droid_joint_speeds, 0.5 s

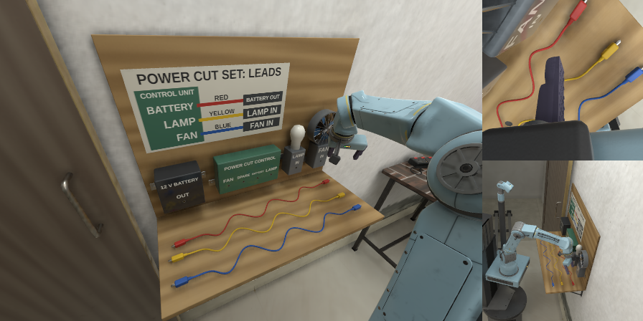R joints 47 21 48 86 -42 68 -1, 596 -125 1039, 38 -10 -92, -23 -97 1, 72. Torso joints 356. Base. Head 1 32. Camera 30 186 1365, 85 1 -53, 1 -100 0

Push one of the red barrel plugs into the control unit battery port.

[0.00, 0.00, 0.00, -0.01, 0.00, 0.01, 0.00, 0.00, -0.091, 0.000, 0.000, 0.000, 0.00, 0.00]
